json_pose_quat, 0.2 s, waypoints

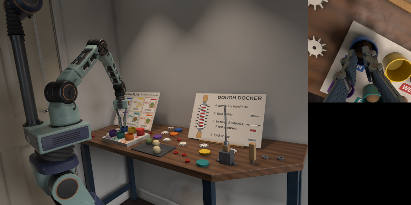R 500 266 76, -1 2 -100, 77 -64 -2, 14. Base. Camera -299 -1020 472, 65 74 -17, 74 -66 -8
{"arm": {"position": [0.500, 0.266, 0.076], "rotation": [0.010, -0.906, -0.423, -0.001], "gripper": 0.014}, "base": [0.000, 0.000, 0.000]}

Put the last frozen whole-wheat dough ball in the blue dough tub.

{"arm": {"position": [0.507, 0.259, 0.063], "rotation": [0.000, -0.907, -0.422, -0.004], "gripper": 0.013}}
